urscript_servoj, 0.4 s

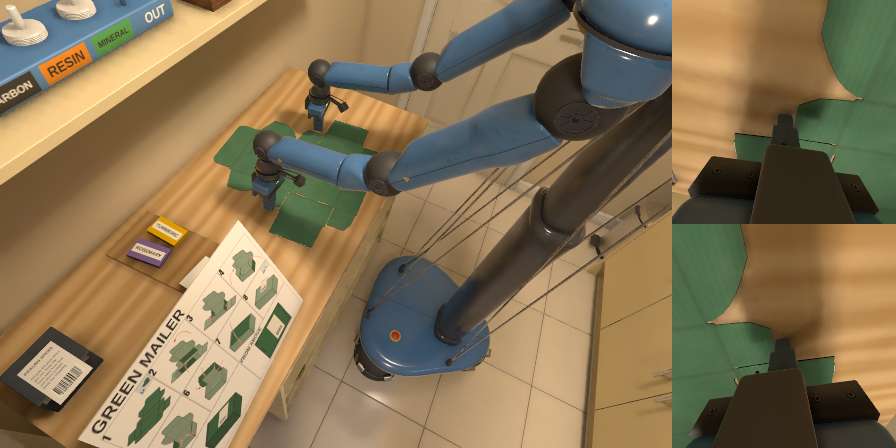R joints -3 35 45 -5 -79 -2, 625 -203 17, 1 -8 -100, 10 -99 9, 0. L joints -6 32 49 -5 -82 5, 612 179 16, 1 9 -100, -4 -100 -9, 0. Torso joints 825. Base. Camera 246 745 889, 15 -55 -82, -92 -38 9
servoj([-0.0573, 0.6099, 0.7789, -0.0866, -1.3818, -0.0282]) # right
rq_move(255) # right
servoj([-0.1048, 0.5631, 0.8599, -0.0885, -1.4262, 0.0818]) # left
rq_move(255) # left
set_torso([0.825])
set_base([0.000, 0.000, 0.0000])

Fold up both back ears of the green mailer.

servoj([-0.0726, 0.5576, 0.8577, -0.0877, -1.3531, -0.0192]) # right
rq_move(254) # right
servoj([-0.1231, 0.5200, 0.9215, -0.0944, -1.3893, 0.0979]) # left
set_base([0.000, 0.000, -0.0001])
